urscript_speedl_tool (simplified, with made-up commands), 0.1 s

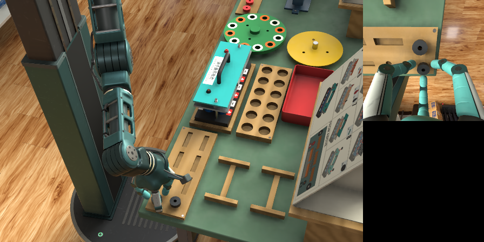R -149 1080 716, 0 100 0, -76 0 -65, 38, tips 0 -28 152, 24 14 152, -24 14 152. Base. Camera 1114, -6 74 67, 100 8 0

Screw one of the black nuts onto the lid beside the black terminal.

speedl(in_tool([-0.001, 0.000, 0.006, 0.00, 0.00, 0.00]), a=5)
rq_move(188)
set_thumb([0.000, 0.000, 0.000])
set_index([0.000, 0.000, 0.000])
set_middle([0.000, 0.000, 0.000])
set_base([0.000, 0.000, 0.00])
